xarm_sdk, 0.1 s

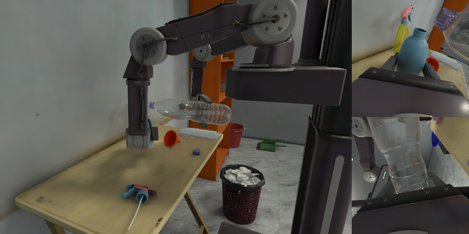R 264 -10 178, -50 87 0, 14 8 -99, 87. L 497 84 102, 48 -84 -26, -87 -50 0, 70. Camera 32 766 388, 41 -87 -27, -91 -42 -1
right.set_servo_cartesian([264.5, -9.9, 178.2, -89.9, -9.7, 30.0])
right.set_gripper_position(671)
left.set_servo_cartesian([497.5, 84.0, 102.4, 179.3, -74.8, -59.3])
left.set_gripper_position(538)

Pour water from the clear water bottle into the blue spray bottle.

right.set_servo_cartesian([265.5, -9.7, 181.5, -90.1, -8.9, 30.0])
right.set_gripper_position(622)
left.set_servo_cartesian([497.2, 83.9, 102.7, 179.3, -74.8, -59.4])
left.set_gripper_position(489)
